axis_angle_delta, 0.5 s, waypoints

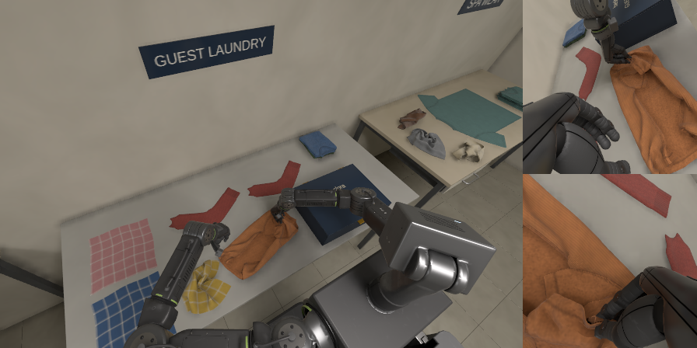R 509 -83 77, -42 -13 -90, 86 28 -44, 0, tips 13 34 104, 18 44 106, 3 40 106, -11 38 102, -24 40 92. L 465 228 253, -6 12 -99, -46 88 14, 22, tips 13 -22 104, 18 -56 105, 3 -56 105, -11 -57 102, -23 -59 92. Base. Camera 86 314 1116, 54 -34 -77, -49 -87 5

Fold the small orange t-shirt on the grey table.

right position: 2.3 0.8 -3.1; rotation: -0.36 0.93 -0.01 6.4; thumb: 0.8 4.2 -3.3; index: -0.4 -2.8 -1.6; middle: 0.3 -1.5 -1.0; ring: 0.0 0.0 0.0; little: 0.0 0.1 0.0
left position: 0.0 0.0 0.0; gripper: 2.2; thumb: 0.0 0.0 0.0; index: 0.0 0.0 0.0; middle: 0.0 0.0 0.0; ring: 0.0 0.0 0.0; little: 0.0 0.0 0.0
base: 0.0 0.0 0.0
